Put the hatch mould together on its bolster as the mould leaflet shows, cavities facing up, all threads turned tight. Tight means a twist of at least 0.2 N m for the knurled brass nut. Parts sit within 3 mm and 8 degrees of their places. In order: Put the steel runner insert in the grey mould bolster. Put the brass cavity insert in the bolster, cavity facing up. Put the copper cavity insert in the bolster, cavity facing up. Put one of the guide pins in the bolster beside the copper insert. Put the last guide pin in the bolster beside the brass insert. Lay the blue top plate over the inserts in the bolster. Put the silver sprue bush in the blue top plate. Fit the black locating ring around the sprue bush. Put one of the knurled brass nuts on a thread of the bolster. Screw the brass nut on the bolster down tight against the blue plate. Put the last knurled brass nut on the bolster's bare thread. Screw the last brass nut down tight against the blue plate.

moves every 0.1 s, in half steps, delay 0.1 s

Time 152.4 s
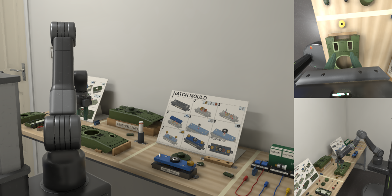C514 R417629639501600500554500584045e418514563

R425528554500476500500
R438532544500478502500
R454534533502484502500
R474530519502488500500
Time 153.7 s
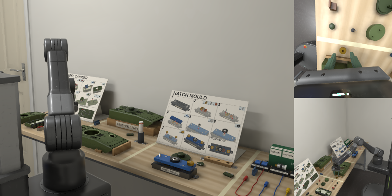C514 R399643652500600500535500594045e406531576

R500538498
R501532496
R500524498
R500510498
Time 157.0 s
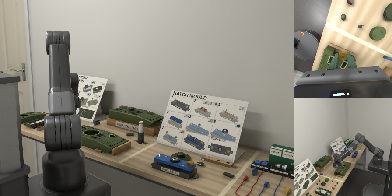C514 R407633646500600501506499600026e412521569

R579472437498466500500
R579476437500466500500
R579480437500464500500
R581482437500464500500
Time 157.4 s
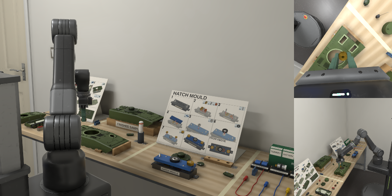C514 R425626633500600500478500598026e421510560

R581484437500464498500
R581486435498464498500
R579488435498464500500
R581490435500466500500
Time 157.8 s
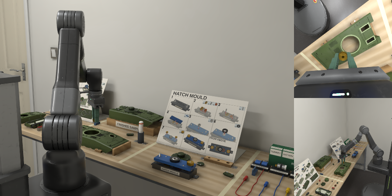C514 R443623619500600500452500588026e430502551

R581492435500466500500
R581492435500464500500
R581494437500464498500
R581496435498464498500
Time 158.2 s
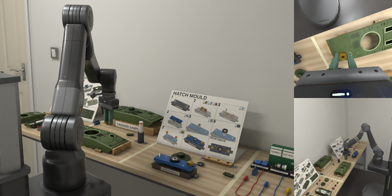C514 R461621605499600501430499572026e439498542

R579498435498464498500
R581498437500464500500
R581500437500464500500
R581502435500464498500
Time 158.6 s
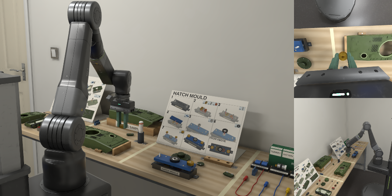C514 R479621591499600500413499550026e446495536

R579506435500464498500
R579508437498464500500
R581512437498464500500
R581516437500464498500
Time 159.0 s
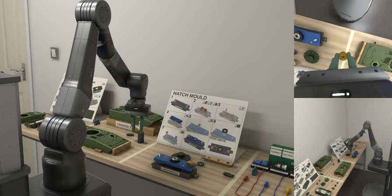C514 R497622577499600500403499524026e455495532

R576522438500466498500
R571526443498466498500
R559532455498470500500
R542534466500476500500
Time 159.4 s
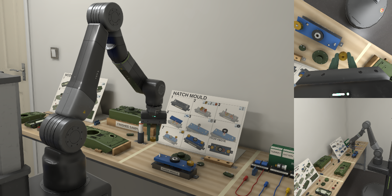C514 R514627564500600500400500498026e466497530

R525532481500484498500
R510524490500490498500
R501512496
R496502497500498500500
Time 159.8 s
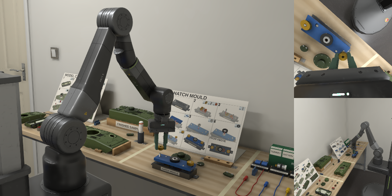C514 R521634559500600500401500484026e473501533

R498498500
hold
hold
hold
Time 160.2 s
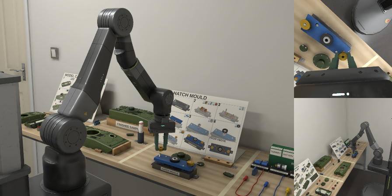C514 R521635559500600500401500483026e473501533

R496498499
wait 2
R498500500
hold
R498498500
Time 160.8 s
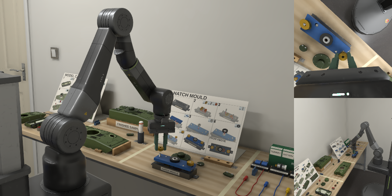C514 R520635559500600500401500483026e473501533

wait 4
R498500500
R498504500
R498508500
R498510500
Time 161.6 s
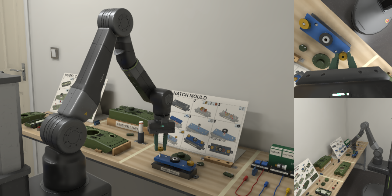C514 R520635560500600500401500483026e473501533

R498510500
R498510498
R498512498
R498512498500500498500
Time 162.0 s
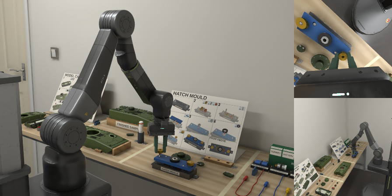C514 R520638560500600500401500483026e475503535

R498512500
R498510500
hold
hold
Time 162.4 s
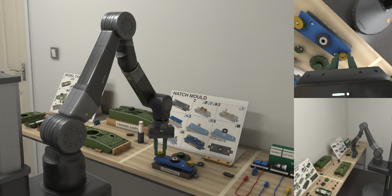C514 R520641560500600500401500483026e476504536

R500502498500542500500
R500502498500586500500
R500502498500600500500
R500502500500600500500
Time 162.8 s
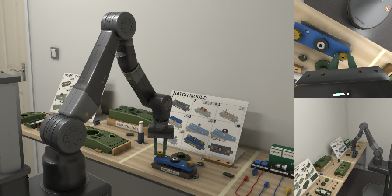C514 R520641560500600500401500515026e476504536

R500502498500602500500
R500502498500602500500
R500502498500602500500
R500502498500602500500
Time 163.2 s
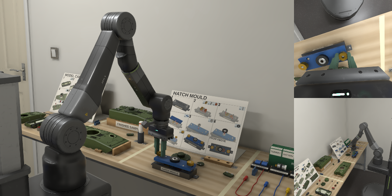C514 R520641560500600500439500579026e476504536

R500502498500600500500
R500500498500600500500
R500500498500602500500
R500500498500602500500
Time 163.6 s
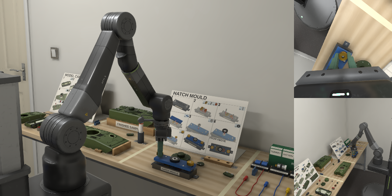C514 R520641560500600500510500599026e476504536

R500500498500602500500
R500500498500602500500
R500500498500602500500
R500500498500602500500
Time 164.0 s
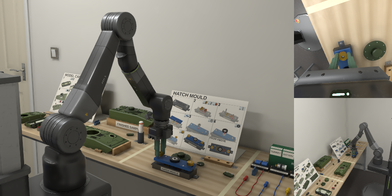C514 R520641560500600500577500564026e476504536

R500500498500600500500
R500500498500600500500
R500500498500602500500
R500500500500596500500
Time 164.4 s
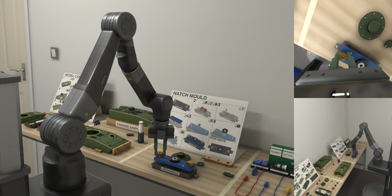C514 R520641560500600500600500493026e476504536

R500500500500558500500
R500500500500520500500
hold
hold
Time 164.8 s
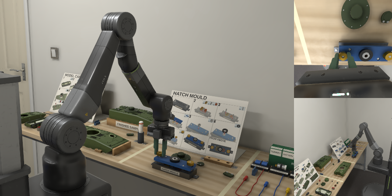C514 R520641560500600500587500450026e476504536

R500500498500500500510
R500500498500500500508
hold
hold
R498498500500494500500
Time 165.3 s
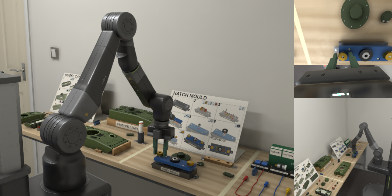C514 R520641560500600500587500450036e476504537

R498498500500456500500
R498498500500414500500
R498498498500396500500
R498498498500392500500
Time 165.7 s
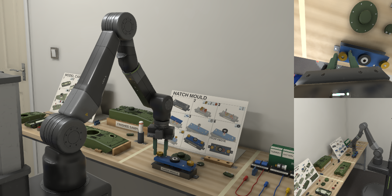C514 R520641560500600500598500481034e476504537

R498498498500392500500
R498498500500394500500
R498500500500394500500
R498500498500392500500
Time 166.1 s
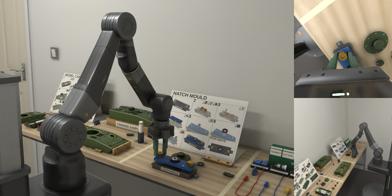C514 R520641560500600499581500559034e476504537

R498498498500392500500
R498498498500392500500
R498498500500394500500
R500498500500394500500
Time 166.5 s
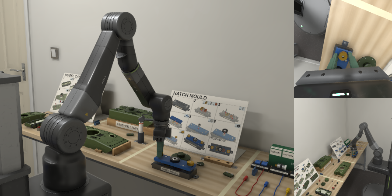C514 R520641559500600499511501599034e476504537

R500498500500392500500
R498500498500392500500
R498500498500394500500
R498498500500394500500
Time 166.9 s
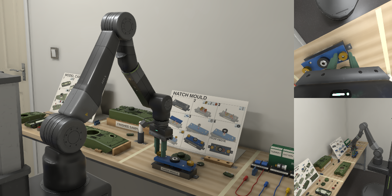C514 R520641560501600500434501576034e476504537

R498498500500392500500
R498498500500392500500
R498498498500394500500
R498498498500394500500
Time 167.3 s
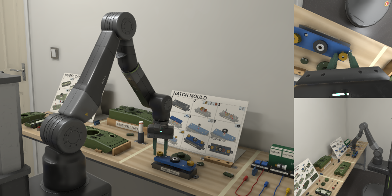C514 R520641560500600500400500503034e476504537

R498500500500392500500
R498500500500392500500
R498498498500392500500
R498498498500394500500
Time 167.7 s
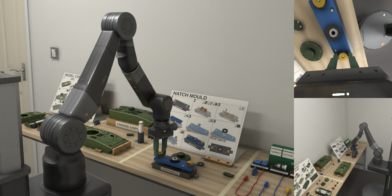C514 R520641560500600500430500429034e476504537

R498498500500394500500
R498498500500392500500
R498498498500392500500
R498500498500400500500
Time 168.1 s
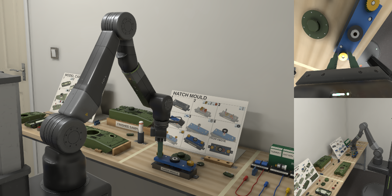C514 R520641560500600500504500400034e476504537

R498500498502440500500
R498498500502480500500
hold
R498498500500500500466
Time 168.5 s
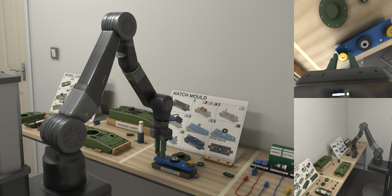C514 R520641560499600500550501413034e476504536

hold
hold
hold
hold
hold
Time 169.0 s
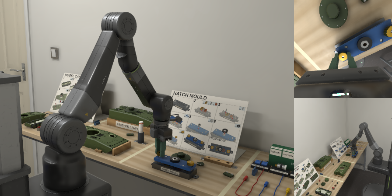C514 R520641560499600500550501413026e476504536

R498500498500508500500
R498500498500546500500
R498500500500586500500
R498500500500604500500
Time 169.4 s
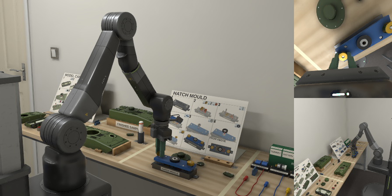C514 R520641560499600500536501407026e476504536

R498500500500606500500
R498500500500606500500
R498500500500608500500
R498500500500608500500
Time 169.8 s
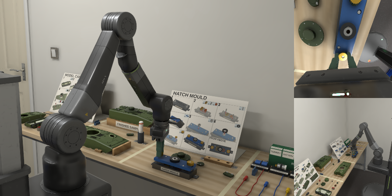C514 R520641560500600501458501409026e476504536

R498500500500606500500
R498500500500606500500
R498500500500608500500
R498500500500608500500
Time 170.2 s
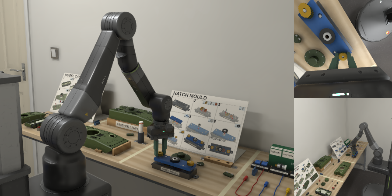C514 R520641560500600501405501469026e476504536

R498500500500608500500
R498500500500608500500
R498500498500608500500
R498500498500606500500
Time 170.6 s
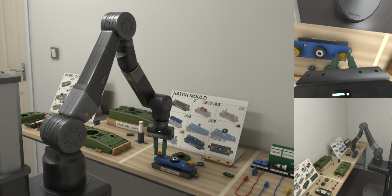C514 R520641560501600500413501549026e476504537

R498500498500606500500
R498500500500608500500
R498500500500608500500
R498500498500608500500
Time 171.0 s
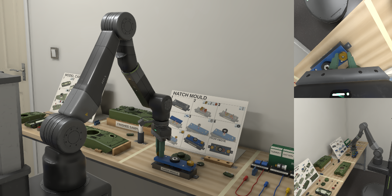C514 R520641560501600499477501597026e476504537

R498500498500608500500
R498500498500606500500
R498500498500606500500
R498500498500608500500
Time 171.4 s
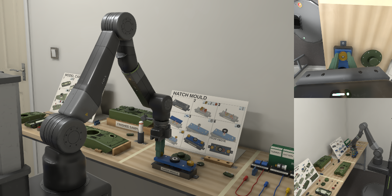C514 R520641560500600499555501583026e476504537

R498500498500608500500
R498500498500608500500
R498500498500608500500
R498500498500606500500
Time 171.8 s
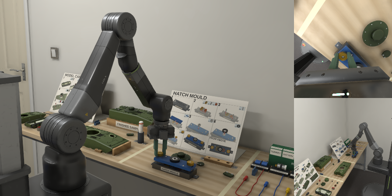C514 R520641560499600500599501516026e476504537

R498500498500598500500
R498500498500562500500
R498500498500522500500
hold
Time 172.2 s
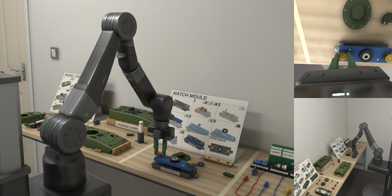C514 R520641560499600500587501451026e476504537

hold
R498500498500498500510
R498500498500498500508
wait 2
R498498500500492500500
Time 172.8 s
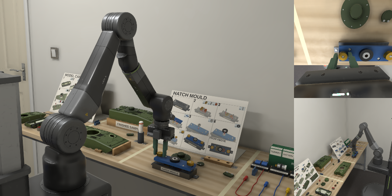C514 R520641559499600500586501450036e476504537

R498498500500456500500
R500498500500416498500
R500498500500398498500
R498498500500396500500
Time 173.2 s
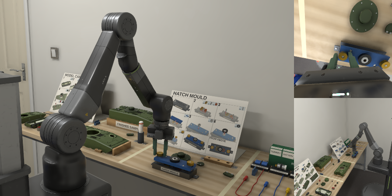C514 R520641559500600500598500481034e476504537

R498498498500396500500
R498500498500394500500
R498500500500394500500
R500498500500396500500
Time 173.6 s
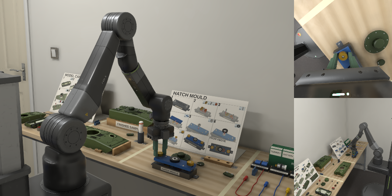C514 R520641559500600499582500558034e476504537

R500498498500396500500
R498498498500394500500
R498498500500394500500
R498498500500396500500
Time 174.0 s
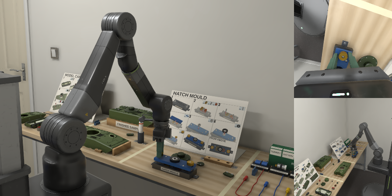C514 R520641559500600500515500599034e476504537

R498498500500396500500
R498500498500396500500
R498500498500396500500
R498498500500394500500
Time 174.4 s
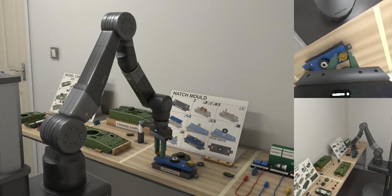C514 R520641560501600500439500579034e476504537

R500498500500394500500
R500498500500396500500
R498498498500396500500
R498498498500394500500
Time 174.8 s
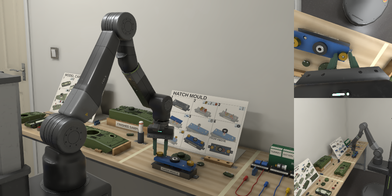C514 R520641560500600500401500511034e476504537

R498500500500394500500
R498500500500396500500
R498498498500396500500
R498498498500396500500
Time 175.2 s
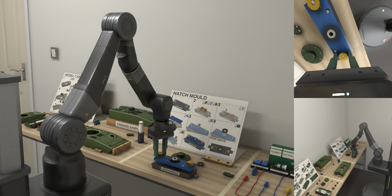C514 R520641560500600500423500436034e476504537

R498498500500396500500
R498500500502402500500
R498500498502438500500
R498498498
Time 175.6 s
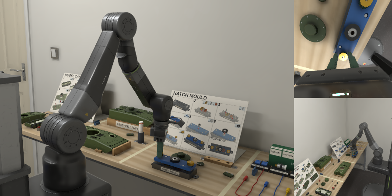C514 R520641560499600500491500400034e476504537

hold
R498498500500500500466
hold
hold
hold
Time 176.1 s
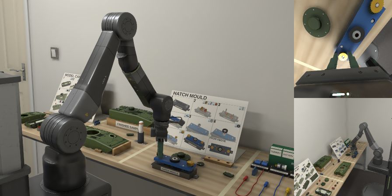C514 R520641560499600500500500400034e476504537

hold
hold
R498498500500508498500
R498498500500546498500
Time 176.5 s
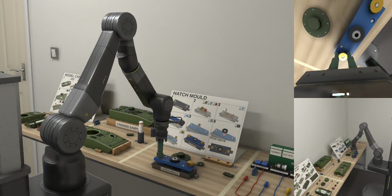C514 R520641560499600500500500400026e476504537

R498500500500584500500
R498500500500600500500
R498500500500604500500
R498500500500606500500
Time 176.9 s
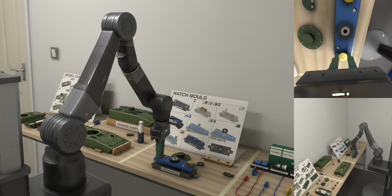C514 R520641560500600500449500414026e476504537

R498498500500606500500
R498498500500606500500
R498500500500604500500
R498500500500604500500
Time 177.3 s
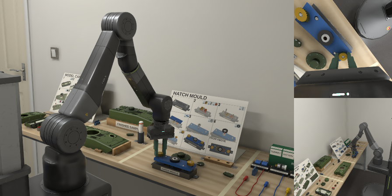C514 R520641560500600500402500478026e476504537

R498500500500606500500
R498500500500606500500
R498500498500604500500
R498500498500604500500
